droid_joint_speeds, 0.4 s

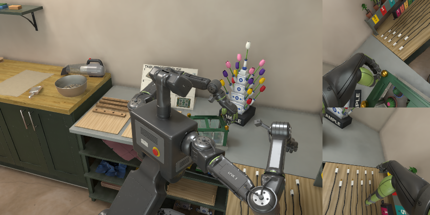R joints 90 105 -62 127 -88 79 -156, 333 -419 254, 0 0 -100, 100 0 0, 96, tips 15 -12 123, 21 106 124, 4 106 125, -13 107 122, -28 104 102. L joints 101 21 -94 96 97 -52 6, 457 -68 190, 0 -1 -100, -34 94 -1, 2, tips 15 -38 123, 23 -55 125, 6 -56 124, -10 -42 58, -22 -41 53. Torso joints 367. Base. Camera -652 -739 1065, 57 63 -53, 74 -67 -1

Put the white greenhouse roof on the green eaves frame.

[0.00, 0.00, 0.00, 0.00, 0.00, 0.00, 0.00, 0.00, 0.000, 0.000, 0.000, 0.000, 0.000, 0.000, 0.000, 0.000, 0.000, 0.000, 0.000, 0.000, 0.000, 0.000, 0.000, 0.02, 0.02, 0.01, 0.01, 0.02, -0.03, 0.01, 0.92, 0.000, 0.000, 0.001, -0.002, 0.000, 0.001, 0.000, -0.002, 0.000, 0.000, 0.003, 0.013, 0.000, 0.003, 0.011, 0.000, 0.000, 0.000, 0.000]
